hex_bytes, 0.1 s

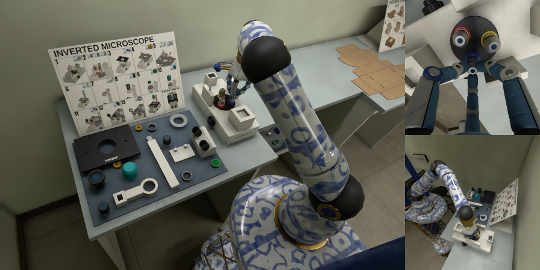R 211 631 721, 0 100 0, 41 0 91, 13, tips 0 -15 146, 13 6 146, -12 8 146. Base. Camera 754, 11 78 62, 99 -14 0

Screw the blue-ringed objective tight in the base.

8067FE8017FF802AC4EBB800800800800800800800800800800800800
